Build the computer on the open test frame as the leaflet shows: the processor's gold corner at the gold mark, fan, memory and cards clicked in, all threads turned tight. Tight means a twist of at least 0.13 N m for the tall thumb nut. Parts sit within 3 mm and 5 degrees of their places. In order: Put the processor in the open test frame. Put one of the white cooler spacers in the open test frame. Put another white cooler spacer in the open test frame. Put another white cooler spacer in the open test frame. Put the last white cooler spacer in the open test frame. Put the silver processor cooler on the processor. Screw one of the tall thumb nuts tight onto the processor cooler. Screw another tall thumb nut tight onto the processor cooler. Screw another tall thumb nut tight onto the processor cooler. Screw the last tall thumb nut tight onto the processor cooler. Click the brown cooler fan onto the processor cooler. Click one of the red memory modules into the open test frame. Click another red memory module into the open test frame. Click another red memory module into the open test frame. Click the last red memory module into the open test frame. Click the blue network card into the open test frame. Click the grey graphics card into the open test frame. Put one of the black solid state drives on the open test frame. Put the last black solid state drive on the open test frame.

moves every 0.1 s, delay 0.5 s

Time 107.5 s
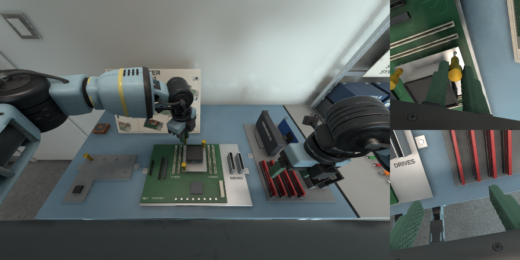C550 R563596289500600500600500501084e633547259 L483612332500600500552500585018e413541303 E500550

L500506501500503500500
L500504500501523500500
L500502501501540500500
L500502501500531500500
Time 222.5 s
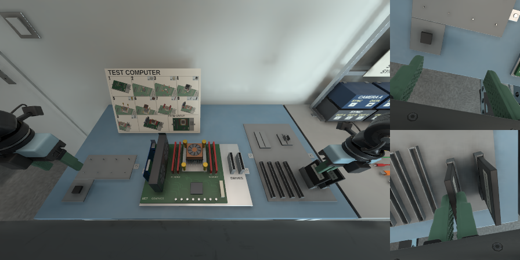C550 R604612298500600500600500500006e641546232 L400591291500600500600500501078e349542234 E500550

R489463502
R473467505
R458474508e495498534
R449483510
R447490510
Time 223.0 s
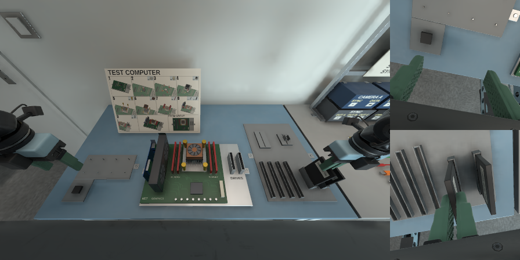C550 R604605298500600500600500500006e641545231 L400591291500600500600500501078e349542234 E500550

R445496509
R445496510
R445496511e474500550
R445497511e469498549
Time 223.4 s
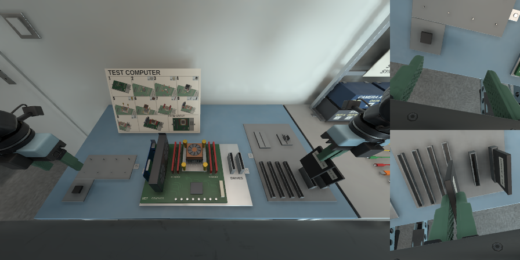C550 R591592301500600501600500500006e639545239 L400591291500600500600500501078e349542234 E500550

R445497510e465498547
R446498510e463499543
R447503510e461501539
R452509509
